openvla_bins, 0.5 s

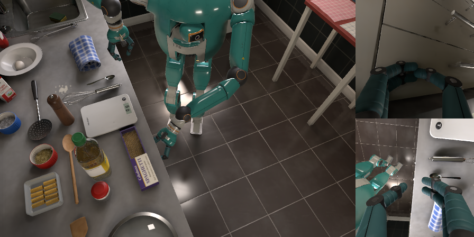R -245 -286 1116, 0 54 84, -86 42 -27, 30, tips 0 -24 146, 12 23 147, -12 22 147. L -112 170 1093, -59 80 12, 71 58 -39, 0, tips 0 7 128, 12 -3 130, -12 -2 129. Base. Camera 1832, 0 -54 -84

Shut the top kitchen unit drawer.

128 128 128 128 128 128 60 128 128 128 128 128 128 128 128 128 131 126 129 128 128 128 0 128 128 128 128 128 128 128 128 128 128 128 128
